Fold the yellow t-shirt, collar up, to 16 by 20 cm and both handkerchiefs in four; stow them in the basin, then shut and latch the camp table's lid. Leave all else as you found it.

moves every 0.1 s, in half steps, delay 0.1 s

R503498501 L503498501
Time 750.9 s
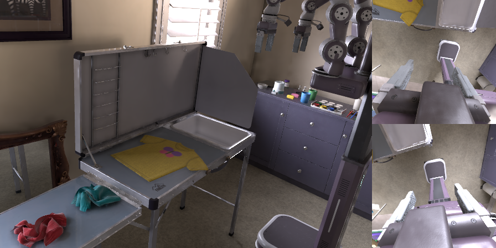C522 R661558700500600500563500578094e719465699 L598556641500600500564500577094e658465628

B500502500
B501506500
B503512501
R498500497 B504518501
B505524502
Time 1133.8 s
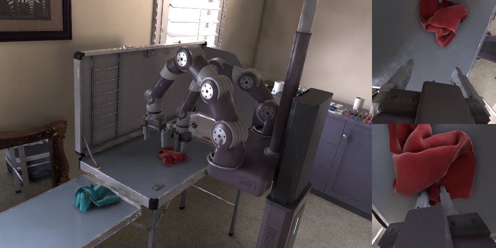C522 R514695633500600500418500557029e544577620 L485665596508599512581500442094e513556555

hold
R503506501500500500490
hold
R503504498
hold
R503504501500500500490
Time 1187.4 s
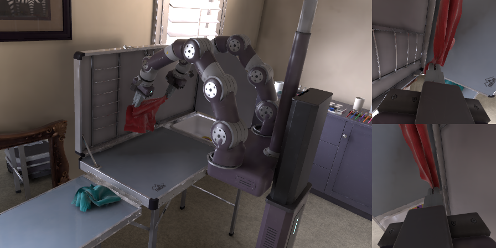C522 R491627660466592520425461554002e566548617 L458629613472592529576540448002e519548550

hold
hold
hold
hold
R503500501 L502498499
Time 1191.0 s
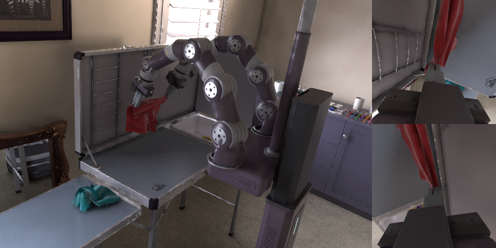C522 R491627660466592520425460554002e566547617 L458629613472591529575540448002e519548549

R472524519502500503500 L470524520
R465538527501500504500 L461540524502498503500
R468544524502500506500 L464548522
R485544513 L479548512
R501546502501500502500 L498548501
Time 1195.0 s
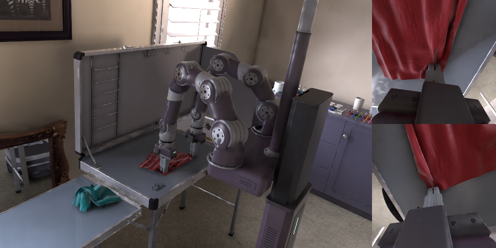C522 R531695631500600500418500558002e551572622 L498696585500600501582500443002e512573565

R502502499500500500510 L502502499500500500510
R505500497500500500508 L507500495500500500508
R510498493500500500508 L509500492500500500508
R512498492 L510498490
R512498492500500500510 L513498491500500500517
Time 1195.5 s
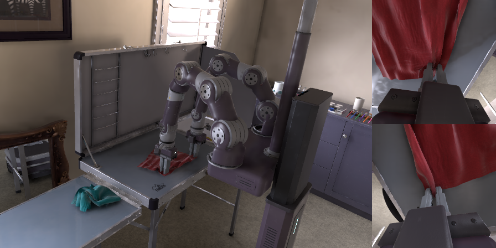C522 R533695631500600500418500558020e551572622 L499697584500600501582500442020e513573565

R513498494 L512500492
R513498494500500500510 L510498490500500500510
R512498492 L510498490
R512500492 L510500490
R508500494
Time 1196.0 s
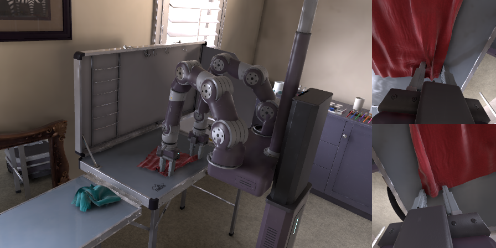C522 R535695629500600500418500558040e551571621 L502697582500600501582500442039e514572565

hold
L502500499
hold
hold
R502480499500500500503 L502480499498500501504
R501460502500500500512 L502460499498500501513
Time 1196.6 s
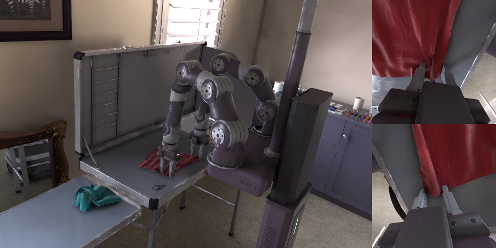C522 R536694629500600500418500558041e552570621 L502695581500600500582500442044e514571565

R499444503 L500444500
R495440503500500500512 L496438501500500500512
R482440510 L486438507
R471444515500500500512 L474444515499500498511
R458448524 L461448524
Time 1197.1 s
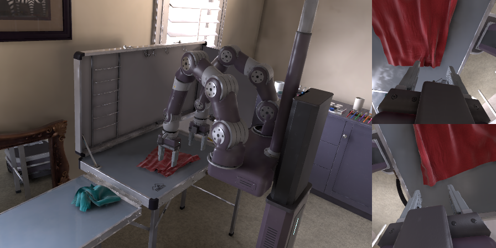C522 R533678631499600500418499558076e559558618 L499680583500600500582500443076e518560559

R449454528500500500512 L451454531500500500512
R436460534 L440458539
R431466538500500500506 L433464544500500500507
R436476534 L440474539
R448484526 L453484530
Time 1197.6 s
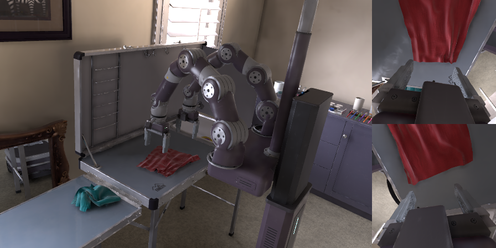C522 R516668640500600500418500558094e556559620 L483670594500600500582500443094e513560559

R473492514 L474492515
hold
hold
hold
R509500484498506501491 L494502499501504502491
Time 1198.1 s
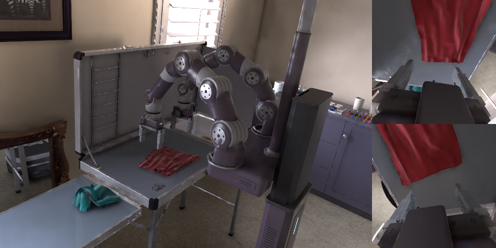C522 R512667642499600500418500558094e555560620 L480669596500600500582500443094e512561559

R518504470497516499474 L486508497501510502474
R527506455496524501500 L481512494502516503500
R531508442496530501483 L478514493503520505483
R531510435494532502500 L477516494505520507500
R525512437494534502483 L478518496503520508483
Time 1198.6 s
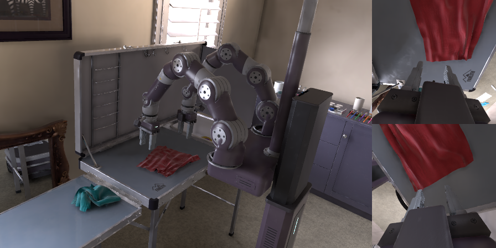C522 R519670629498600496434501575051e557557615 L475673595497600502572504431051e509564559

R519512439494534502500 L481518496502520506500
R514512439494532502483 L482520495503520505483
R507514439493532500500 L487520495505520507500
R501514441493532500483 L491518497505522507483
R491514445494532502500 L493520497503520505500
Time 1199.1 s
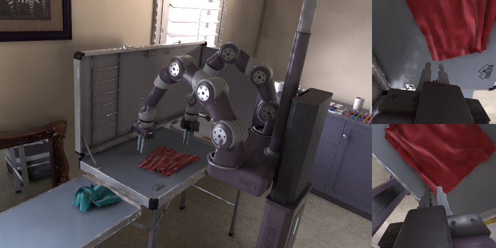C522 R521674613495600492460505591000e556556608 L470678595493600506557510418000e506568559

R485516447494532502500 L496522498503518505500
R478516447491532504500 L499522498502512503500
R471516444489532505500 L502522499
R465516442488532504500 L504522499
R460516438486532505500 L506524501
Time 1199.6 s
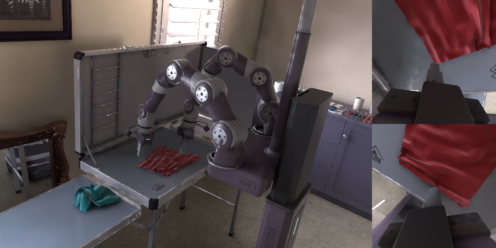C522 R514679598490599487489512599000e551561602 L469685594491599508549512414000e504572560

R459518436487530506500 L503526501
R460522438487530506500 L503526501
R464530444489528505500 L503528501
R469538456491522504500 L503526501
R477542467 L502522499
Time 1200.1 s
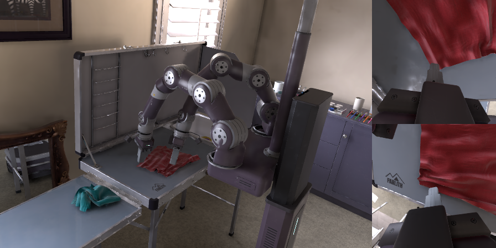C522 R504687583482597481514522597000e546570594 L470693595491599508549512414000e502578562

R485542479497504502500 L502516499
R492526488 L502508499
L503500501
hold
hold
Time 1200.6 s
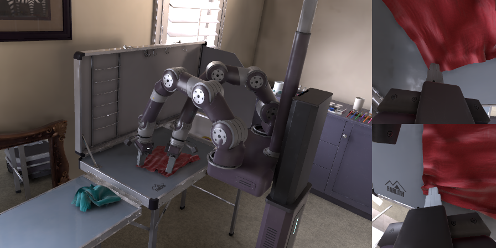C522 R502693580481596480516523596000e544576592 L470695595491599509549512414000e502579563

hold
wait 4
R501500502 L503498501
R500502500 L501500502
L501502502
R502502499 L502502499
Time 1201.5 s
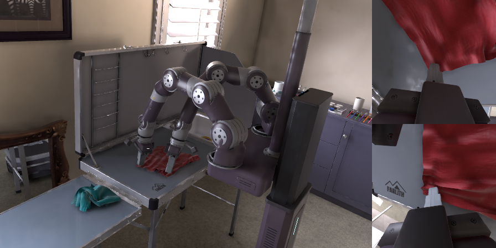C522 R502693580481596480516523596000e543576593 L470696595491599509549512414000e502580563

R502502499 L502502499
R502502499 L503502501
R502502499 L501502502
hold
hold
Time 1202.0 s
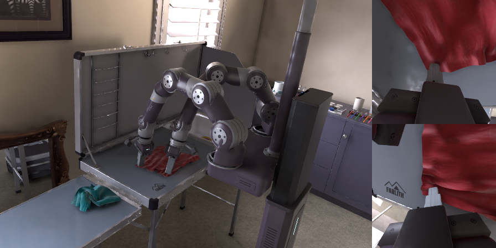C522 R502694580481596480516523596000e543577592 L470697595491599509549512414000e502581563

hold
R502500499
R502502499 L502500499
R502502499 L495502503
R502504499 L485504513
R503504498 L476502519
L472502519
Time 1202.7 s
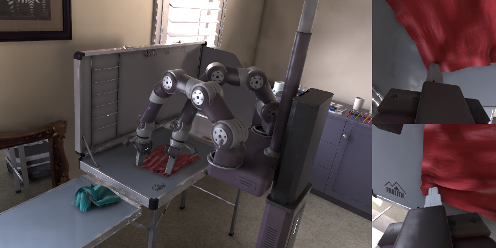C522 R502694580481596480516523596000e543577592 L467697597492599508549512414000e500583564

L472500519
L474500518
R505504497 L474500518
L474498518
R506504498 L473498521
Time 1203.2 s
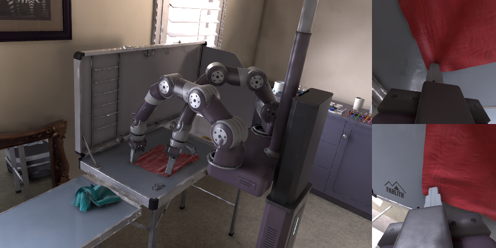C522 R502694579481596480516523596000e543577592 L459697603492599508549511414000e498588565

R506504498 L473498521
L474498518
R508504497 L474498518
L473498521
L473498521
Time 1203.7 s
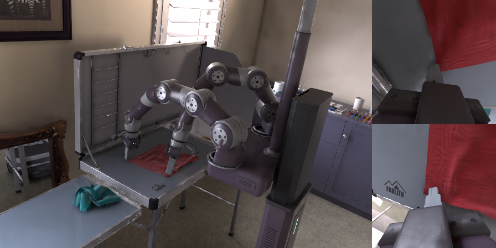C522 R502694579481596480516523596000e544577592 L451697608492599508549511414000e495595567

R505504497 L481498515
L492498506
hold
hold
hold
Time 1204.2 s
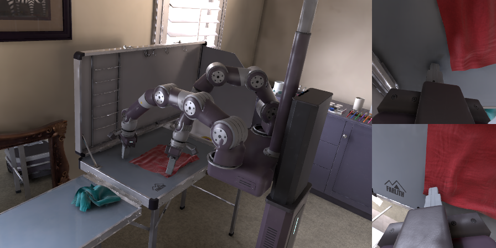C522 R502694579481596480516523596000e544577592 L449697610491599508549512414000e495598567

R508480504500500500510 L502476499500500500510
R511458509500498500517 L503452498500500500516
R512448518502490499500 L505444494500496500500
R519454528506480498510 L508452490499492498509
R520460540508472497500 L508462487498488497500
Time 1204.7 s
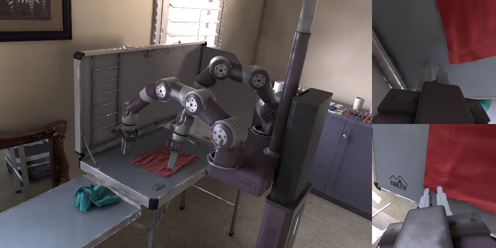C522 R505685583483597480509521597027e547568594 L449687609491599508552512415025e496589566

R520466547509468496510 L509468484498486497509
R521474551512468496500 L512474482498486497500
R521478556512468496510 L516476481498486497509
R519480560511468498500 L518480480497484495500
R519482562511468498510 L520482479497484495509
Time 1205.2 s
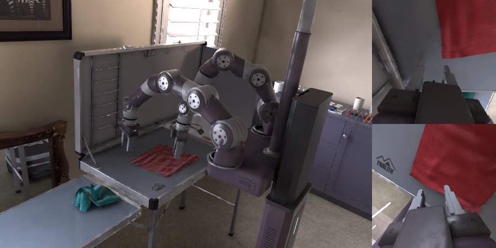C522 R510678597490598486479512597047e550561601 L452680604494600505564508423043e498581563

R519486562512468496500 L521484481498486497500
R518488561512466496508 L524486481499486496510
R515490557509466496500 L528488481498486497500
R512492557508466497508 L534488479498488497509
R510492556506466498500 L539488478498490497500
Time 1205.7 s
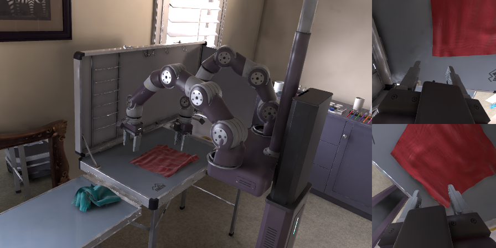C522 R514675613496600492451505587073e553560608 L459677599496600503573505432071e501574561

R508492558506466498508 L545488477498488497509
R507494556508466497500 L549490476498488497500
R505494557509466499508 L555490474498488497509
R504494558507466500500 L558492472498488497500
R502496557506468498505 L560494474498488497505
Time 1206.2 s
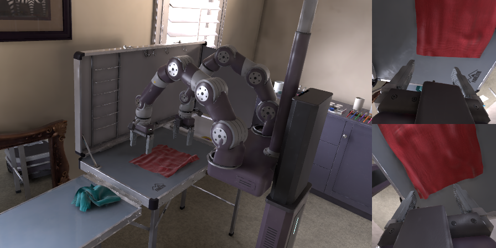C522 R515673629499600497426501567089e554560616 L472674592498600502581503441089e507565558

R501498548506472498500 L552496476498490497500
R501498536504480499500 L539498483498494497500
R501498519504490499500 L522498490
R500498507
L502498499
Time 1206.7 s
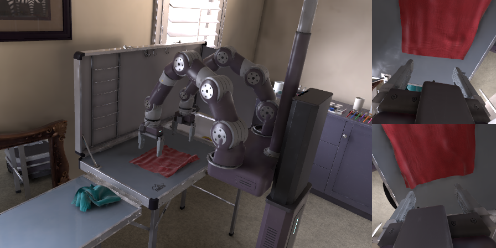C522 R515673637500600500416500555094e554562619 L480674588499600500583501445094e511562557

R502498499500500500500
hold
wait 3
R501498497
hold
hold
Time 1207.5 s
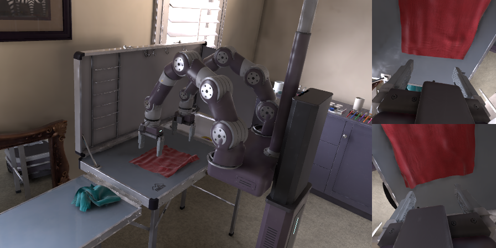C522 R515673637500600500416500555094e554562619 L480674588500600500583500445094e511562557

hold
R502512496500498500486 L512512496500498500486
R502528492500496500460 L521528495500496500460
R501542487501496502500 L525544495500494500500
R501552487501494502485 L527554493500494500480
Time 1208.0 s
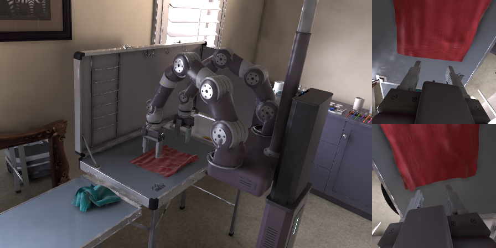C522 R515679636500600500415500553054e551565619 L484680588500600500585500447054e510564559

R502560489 L524562493500494500500
R502560492498496501500 L515562497
R503550493 L509554499500498500500
R502536496 L506540498
R502518496 L505522497
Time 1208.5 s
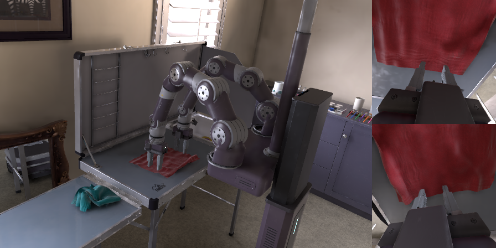C522 R515694634500600499413500550040e546576621 L487695587500600499586499450041e507575564

R501504497501500502497 L502504499501500502497
hold
hold
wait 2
R502500499 L502500499
R502502499 L502502499
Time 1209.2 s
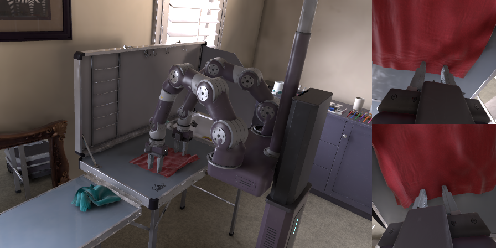C522 R515695634500600500413500550037e546577621 L487696587500600500586500450038e507575564

R502504499 L502504499
R502504499 L502504499
R502504499 L500502500
R502506499 L502504499
hold
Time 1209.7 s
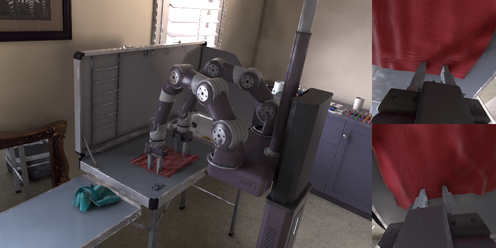C522 R515695634499600500413500550037e545577621 L488697587500600500587500450038e507576564

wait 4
R502504499
R502504499500500500490 L502504499500500500490
hold
hold
L502502499
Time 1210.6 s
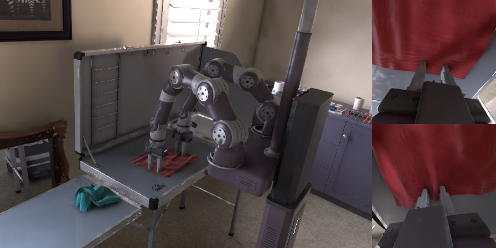C522 R515695634500600500413500550027e545577621 L488697587499600500587501450038e507576564

hold
L502504499
R503504501500500500490 L502504499500500500490
R503504501500500500490
R502504499
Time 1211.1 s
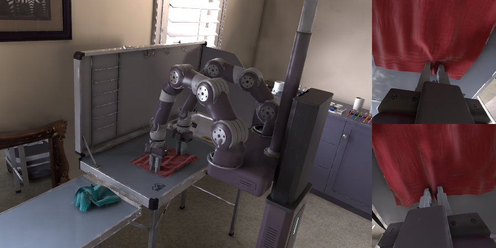C522 R515695634500600500413500550017e545577621 L488697587499600500587501450019e507576564

hold
R502506499500500500491 L502502499500500500491
hold
R502504499 L502504499
hold
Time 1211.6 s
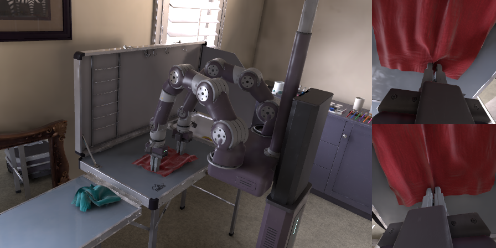C522 R515695634500600500413500550008e545577621 L488697587499600500587501450009e507576564

R502504499500500500495 L502504499499500498495
L502504499499500498495
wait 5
R503506498
L502502499
R503504498
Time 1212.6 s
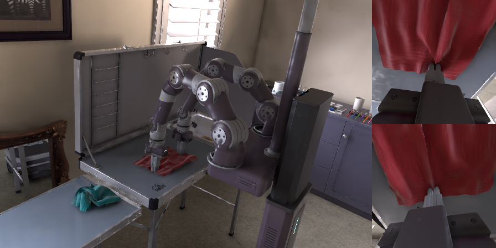C522 R515695634500600501413499550002e545577621 L488697587500600499587500450002e507576564

L502504499
hold
hold
hold
R502506499
hold
hold
R502504499
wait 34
R502488499 L502488499
R503470501 L502470499
R502448503498498501500 L504448499503498501500
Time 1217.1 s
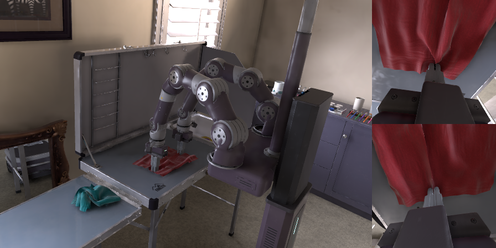C522 R514694634500600500413500550002e546575620 L487695587500600499587500450002e508574564

R502434503497496499500 L508434497
R501432504499496498500 L509432499500496500500
R498436508499492498500 L510436500499492498500
R497438514500486500500 L517438503499486498500
R496436522500480500500 L526436506500478500500
